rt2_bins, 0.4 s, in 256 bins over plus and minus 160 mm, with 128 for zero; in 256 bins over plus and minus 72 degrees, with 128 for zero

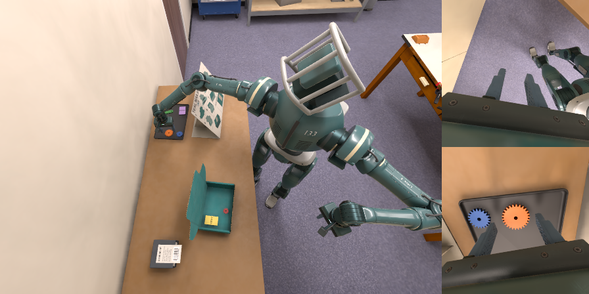R 347 -679 42, 0 0 -100, 68 -73 0, 71. L 302 308 256, 0 0 -100, -50 -87 0, 36. Base. Camera 638 69 1135, -34 -32 -88, -64 76 -3

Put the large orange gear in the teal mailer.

0 128 128 109 128 128 127 108 128 128 128 128 128 128 171 128 128 128
